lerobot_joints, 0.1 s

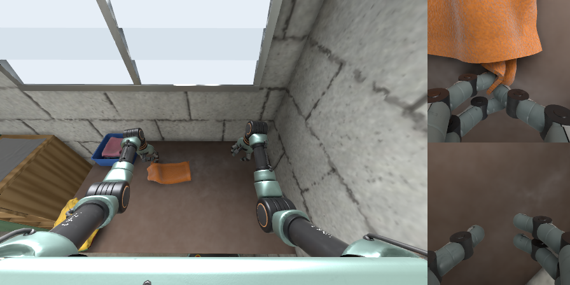R joints 27 -8 79 2 -99 -41, 578 -137 117, 10 17 -98, 70 69 19, 29, tips 0 -24 146, 12 23 147, -12 23 147. L joints 36 15 48 15 -82 -88, 603 370 37, 7 -4 -100, -20 98 -5, 0, tips 0 3 141, 12 -11 146, -12 1 142. Torso joints 851. Base. Head 0 50. Camera 132 1 768, 64 0 -77, 0 -100 0
{"right_j1.pos": 26.7, "right_j2.pos": -8.4, "right_j3.pos": 79.0, "right_j4.pos": 2.0, "right_j5.pos": -99.4, "right_j6.pos": -41.3, "right_grip.pos": 23, "right_thumb_x.pos": 0.0, "right_thumb_y.pos": -23.7, "right_thumb_z.pos": 145.6, "right_index_x.pos": 11.5, "right_index_y.pos": 22.9, "right_index_z.pos": 146.8, "right_middle_x.pos": -11.5, "right_middle_y.pos": 22.7, "right_middle_z.pos": 146.5, "left_j1.pos": 36.0, "left_j2.pos": 14.6, "left_j3.pos": 48.4, "left_j4.pos": 14.5, "left_j5.pos": -81.6, "left_j6.pos": -88.2, "left_grip.pos": 0, "left_thumb_x.pos": 0.0, "left_thumb_y.pos": 3.3, "left_thumb_z.pos": 141.5, "left_index_x.pos": 11.5, "left_index_y.pos": -10.8, "left_index_z.pos": 146.1, "left_middle_x.pos": -11.5, "left_middle_y.pos": 1.5, "left_middle_z.pos": 141.5, "t1.pos": 851.4, "forward.pos": 0.0, "left.pos": 0.0, "turn_left.pos": 0.0, "pan.pos": 0.1, "tilt.pos": 50.1}

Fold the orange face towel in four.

{"right_j1.pos": 26.7, "right_j2.pos": -8.4, "right_j3.pos": 79.1, "right_j4.pos": 2.1, "right_j5.pos": -99.4, "right_j6.pos": -41.3, "right_grip.pos": 23, "right_thumb_x.pos": 0.0, "right_thumb_y.pos": -23.8, "right_thumb_z.pos": 145.5, "right_index_x.pos": 11.5, "right_index_y.pos": 23.0, "right_index_z.pos": 146.7, "right_middle_x.pos": -11.5, "right_middle_y.pos": 23.3, "right_middle_z.pos": 146.5, "left_j1.pos": 36.6, "left_j2.pos": 15.4, "left_j3.pos": 47.4, "left_j4.pos": 15.7, "left_j5.pos": -81.5, "left_j6.pos": -89.1, "left_grip.pos": 0, "left_thumb_x.pos": 0.0, "left_thumb_y.pos": -17.2, "left_thumb_z.pos": 128.3, "left_index_x.pos": 11.5, "left_index_y.pos": 13.1, "left_index_z.pos": 133.7, "left_middle_x.pos": -11.5, "left_middle_y.pos": 12.0, "left_middle_z.pos": 135.4, "t1.pos": 851.4, "forward.pos": 0.1, "left.pos": 0.1, "turn_left.pos": 0.0, "pan.pos": 0.0, "tilt.pos": 50.0}
